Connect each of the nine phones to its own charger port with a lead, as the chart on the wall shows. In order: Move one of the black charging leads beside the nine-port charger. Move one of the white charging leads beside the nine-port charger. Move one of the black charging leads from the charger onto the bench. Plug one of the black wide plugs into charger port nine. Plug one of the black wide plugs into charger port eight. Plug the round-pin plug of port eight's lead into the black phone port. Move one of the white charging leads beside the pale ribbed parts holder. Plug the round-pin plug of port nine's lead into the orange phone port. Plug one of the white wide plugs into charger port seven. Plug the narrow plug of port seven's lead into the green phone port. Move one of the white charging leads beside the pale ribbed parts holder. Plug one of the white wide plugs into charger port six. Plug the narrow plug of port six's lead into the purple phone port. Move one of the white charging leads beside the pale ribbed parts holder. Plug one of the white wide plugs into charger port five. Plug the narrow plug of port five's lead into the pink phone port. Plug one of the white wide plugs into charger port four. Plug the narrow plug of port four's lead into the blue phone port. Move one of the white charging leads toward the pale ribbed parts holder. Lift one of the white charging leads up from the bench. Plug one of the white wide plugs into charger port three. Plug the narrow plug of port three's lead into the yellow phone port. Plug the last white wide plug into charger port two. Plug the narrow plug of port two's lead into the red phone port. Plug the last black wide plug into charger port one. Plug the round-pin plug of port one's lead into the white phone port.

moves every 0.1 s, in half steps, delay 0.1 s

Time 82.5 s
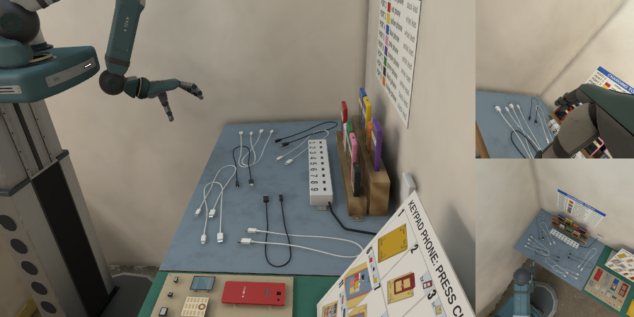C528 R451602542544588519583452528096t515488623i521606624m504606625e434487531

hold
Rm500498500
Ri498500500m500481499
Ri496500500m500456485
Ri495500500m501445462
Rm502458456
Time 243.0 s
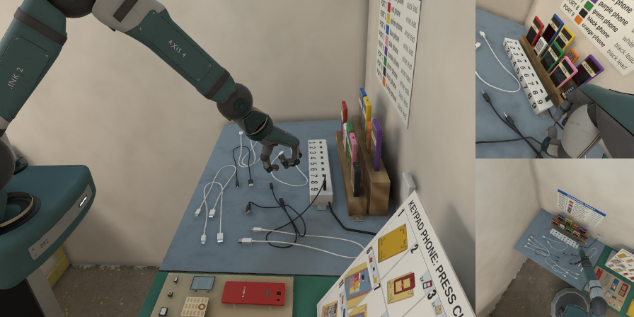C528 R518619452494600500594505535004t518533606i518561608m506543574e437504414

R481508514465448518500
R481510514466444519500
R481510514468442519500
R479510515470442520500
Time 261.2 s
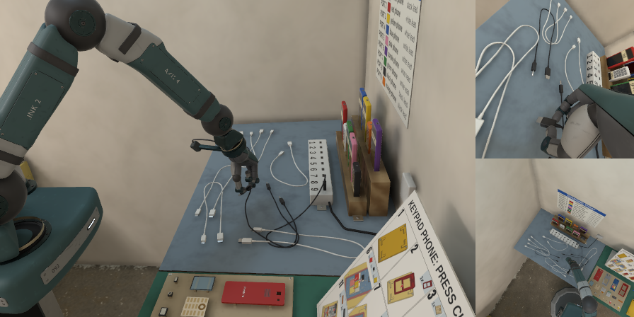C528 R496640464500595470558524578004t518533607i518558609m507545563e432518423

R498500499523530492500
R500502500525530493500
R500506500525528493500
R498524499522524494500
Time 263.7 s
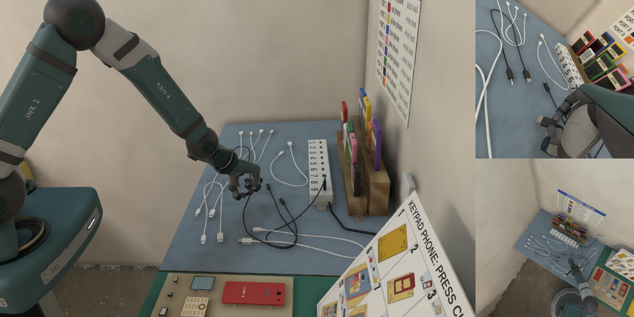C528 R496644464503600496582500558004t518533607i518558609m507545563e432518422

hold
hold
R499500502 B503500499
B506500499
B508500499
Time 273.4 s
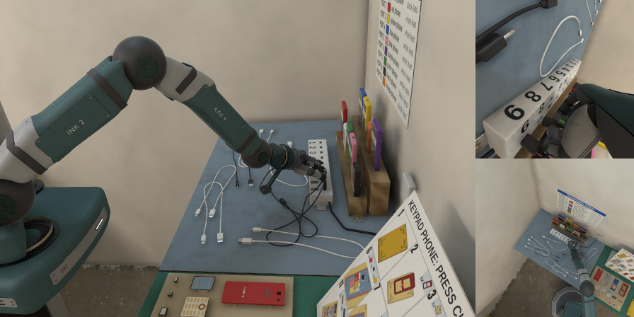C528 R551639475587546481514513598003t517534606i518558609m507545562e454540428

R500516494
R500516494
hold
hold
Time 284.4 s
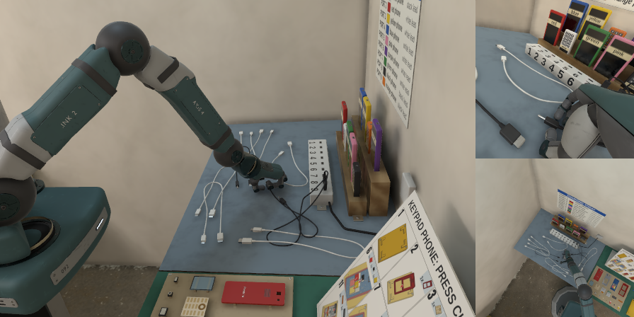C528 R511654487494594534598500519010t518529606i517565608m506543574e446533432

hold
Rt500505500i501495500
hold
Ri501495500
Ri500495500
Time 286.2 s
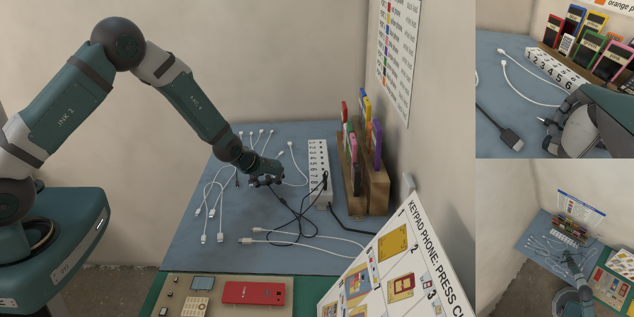C528 R511650487494594534598500519000t518535606i519556608m506544567e445531431

R500470500
Rm500501497
Ri501493497
hold
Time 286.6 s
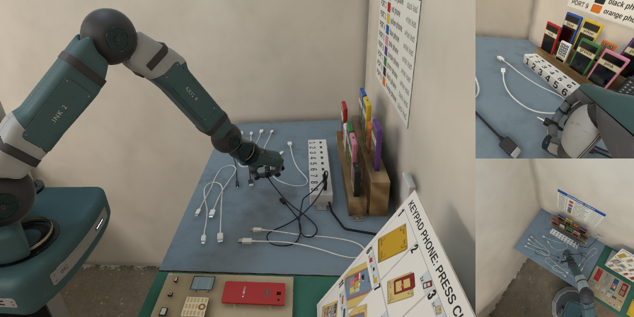C528 R511644487494594534598500519000t518535606i519556608m506544564e442527429

Rt500506497m500501499
R501498498t501508496i502492495
R509484495498496495500t502514492i503487491m500500501
R517468490494490489500t502518489i504483488
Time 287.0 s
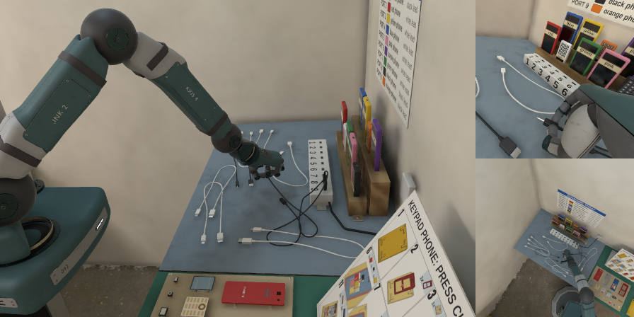C528 R511644487494594534598500519001t518535606i519556608m506545563e442527429

R527464483488484482500m500500501
R534470480483480478500t502519489i504482488
R540474477482478475500m500500499
R540472477483478473500
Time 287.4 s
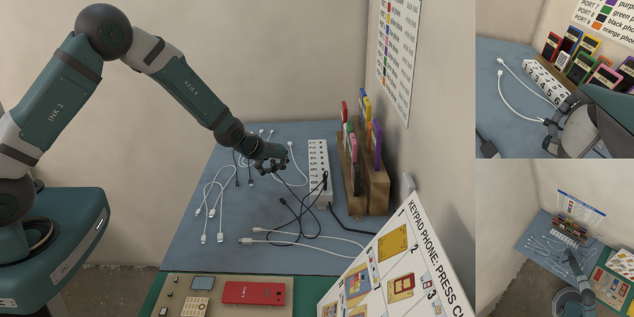C528 R516638484501597526595491530000t518535606i519556608m506545564e442524426

R537472478481478473500
R537474478480478475500
R537474478480478475500
R534474480478480474500
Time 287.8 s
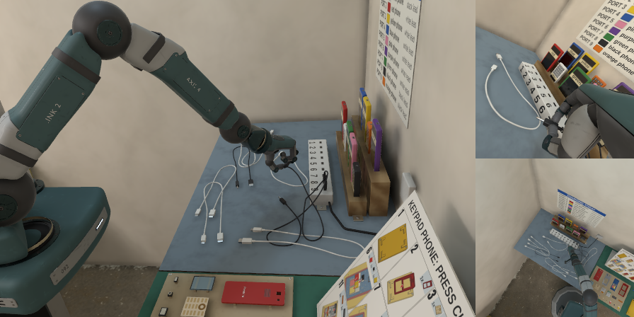C528 R525633479516598514586479546000t518535606i519556609m506545563e442523424

R534474480478480474500
R534474480478480474500
R534474480478482476500
R532474481478482476500
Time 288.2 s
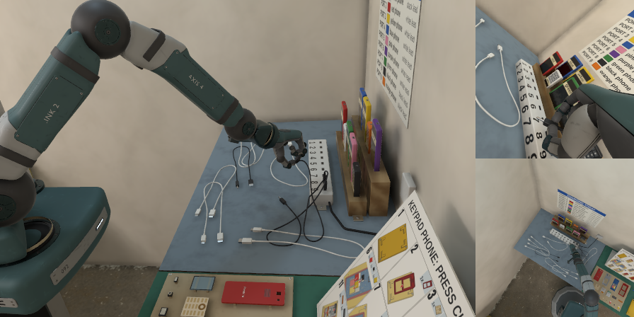C528 R533627475533594503573473562000t518535606i519556609m506545563e442523422

R532476481476482473500
R529478482476482473500
R529478482476484475500
R529476482476484475500
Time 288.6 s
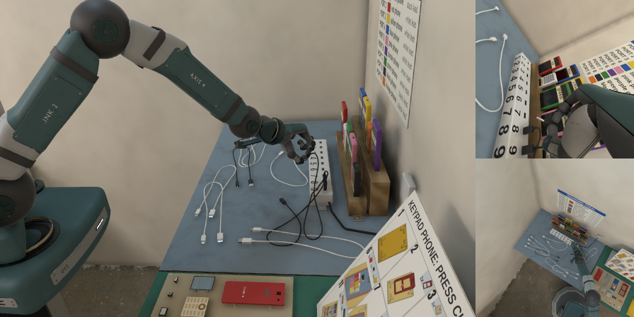C528 R540622471550587493559472575000t518535606i519556609m506545563e443522420

R529476482476484475500
R527478483474486474500
R527480483474486474500
R527480483474486474500
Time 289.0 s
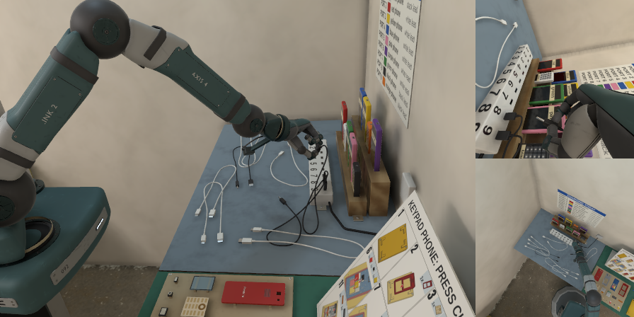C528 R546617467565574485545477586000t518535606i519556609m506545563e443522419

R527480483474488474500
R525480482473488476500
R525482482473488476500
R527482483471490475500
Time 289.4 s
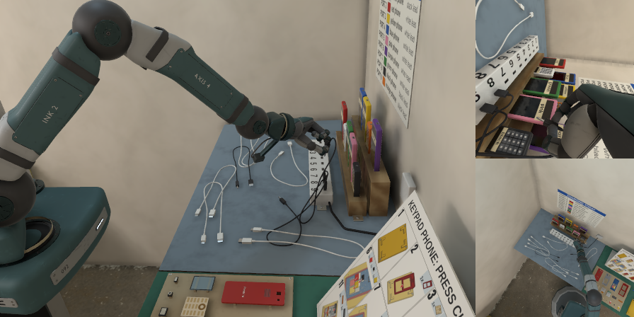C528 R552612463579558480534487593000t518535606i519556609m506545563e444523418

R527484481472490473500
R529488482473492476500
R535496482478494480500
R541506484483498484500
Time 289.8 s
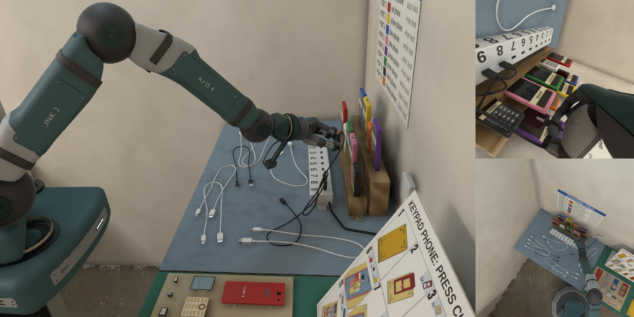C528 R557609460588541477526499597000t518535606i519556609m506545563e446524417

R539516490490500492500
R531524493
R519526495500502500500
R510524497
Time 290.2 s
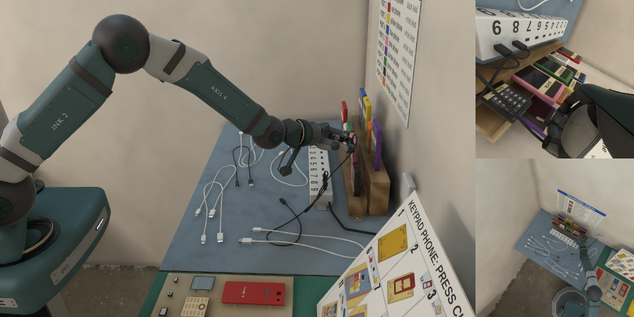C528 R566611457592530474525507597000t518535606i519556609m506545563e451530418

R504514500
hold
hold
hold
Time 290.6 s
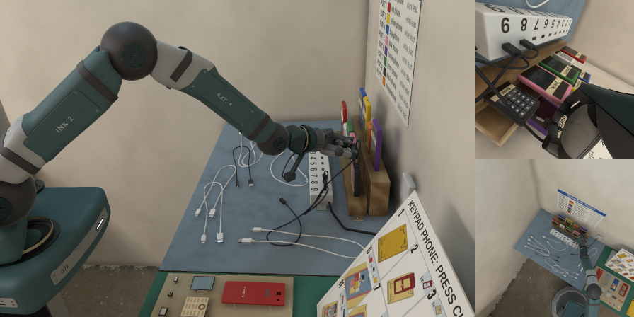C528 R567614457592530474526507596000t518535606i519556609m506545563e453532418

R498504499
R498506499499500502500
R500508500
R500508500
R500508500
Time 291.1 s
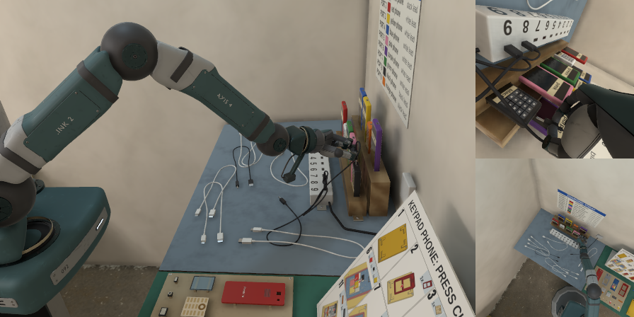C528 R567615457591531473526507596000t518535606i519556609m506545563e454533418

R501508498
hold
R498504499i504481487
hold
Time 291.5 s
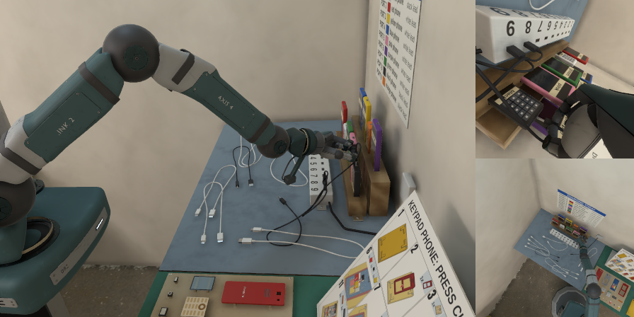C528 R567616457591531473526507596000t518535606i519556609m506545563e454534418

hold
hold
R501500498
R501496498
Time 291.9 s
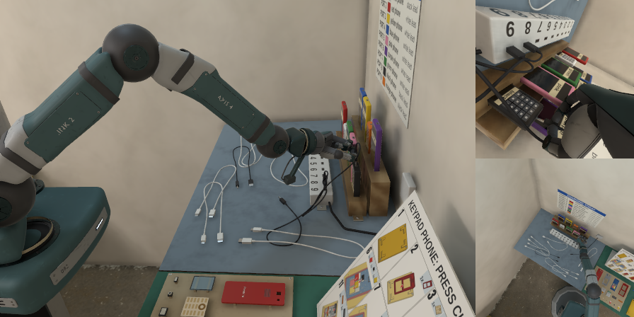C528 R567616457591531473526507596000t517535606i519555609m506545563e454533418

R503496499
R504496502t503520488i504481486
R502502501
R500508500
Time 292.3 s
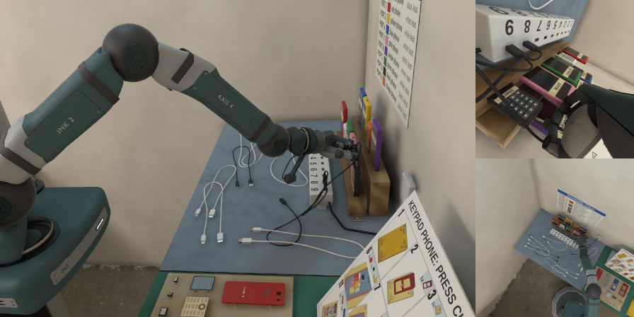C528 R567615457591531473526507596000t518535607i519555609m506545563e454533418

hold
R500504500
hold
hold
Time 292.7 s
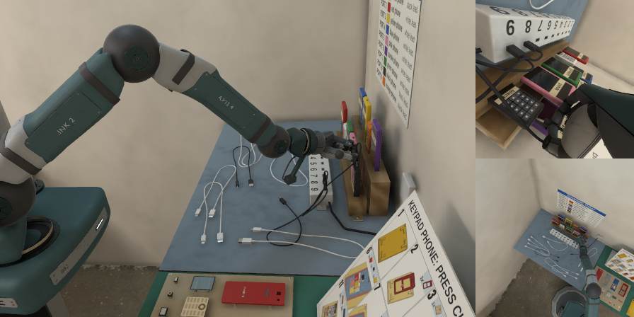C528 R568616457591531473526507596000t517535607i519555609m506545563e454534418

R500500500
R500496500
R498494499
R494492498
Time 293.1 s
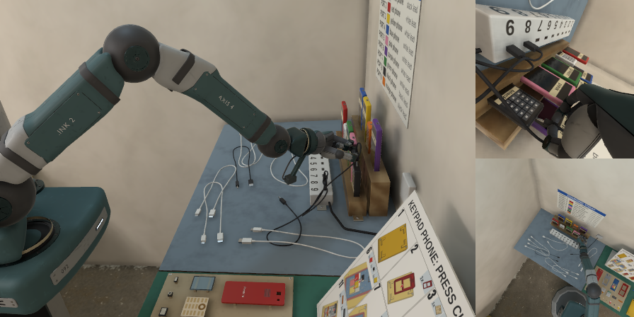C528 R568616457591531473526507596000t518535607i519555609m506545563e454534418

R494496498
R496502498
R498508499
R498508499
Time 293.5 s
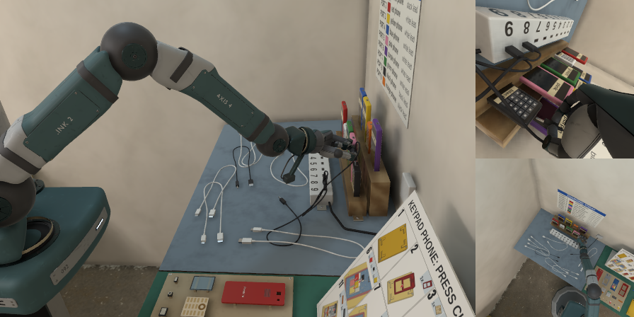C528 R567615457591531473526507596000t518535607i519555609m506545563e454533418

R498506499
hold
hold
R501500498
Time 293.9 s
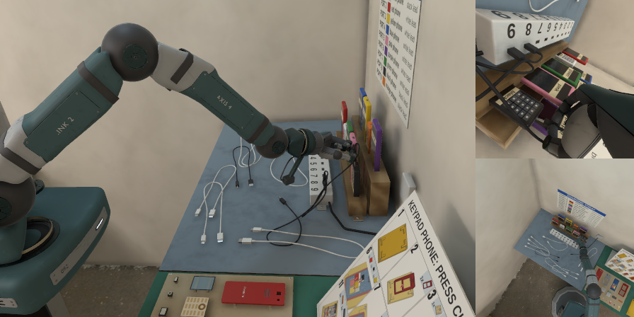C528 R566616457591531473526507596000t517535607i519555609m506545563e454533418

R503496499
R504494502
R507492503
R507496503
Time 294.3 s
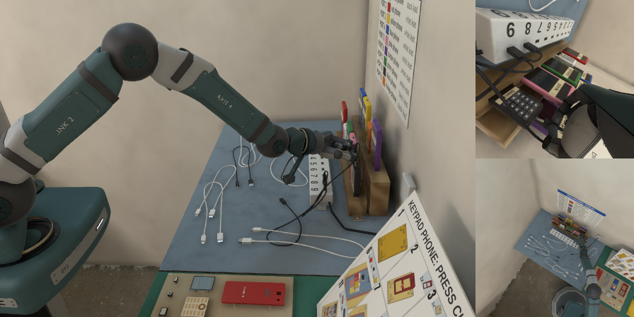C528 R567616457591531473526507596000t518535607i519555609m506545563e454533418

R507502503
R504508502
R502510501
hold
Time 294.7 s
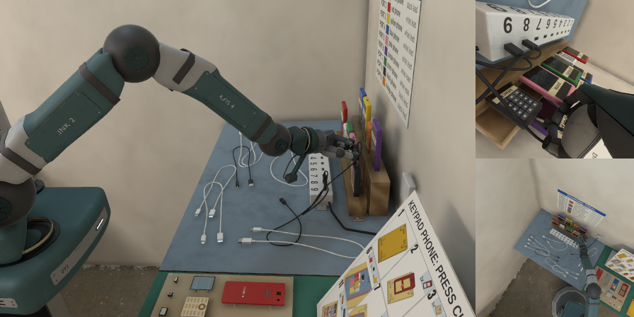C528 R568616457591531473526507596000t518535607i519555609m506545563e454534418

hold
hold
R500508496
R501516492
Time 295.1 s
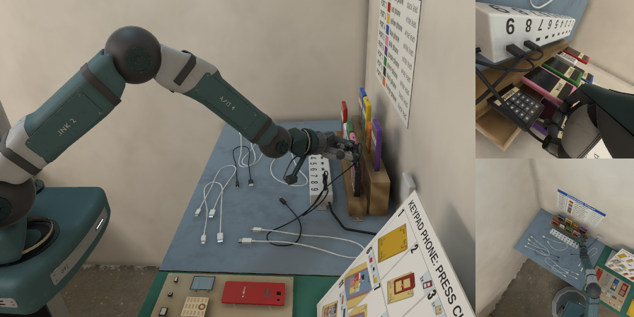C528 R568617457591531473526507596000t518535607i519555609m506545563e455534419

R501520492
R500524494499500502500
R500524496
R500524496
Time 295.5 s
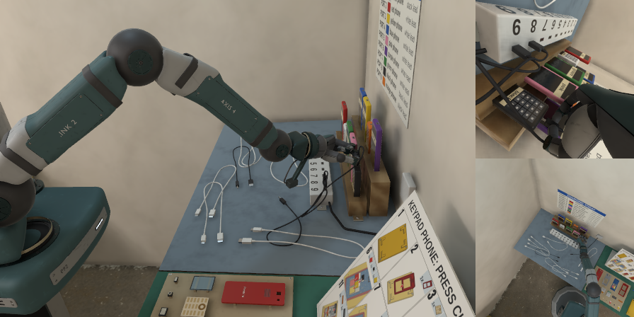C528 R568618456591531473526507596000t516535606i519556609m506545563e455536419

R502522496
hold
hold
hold
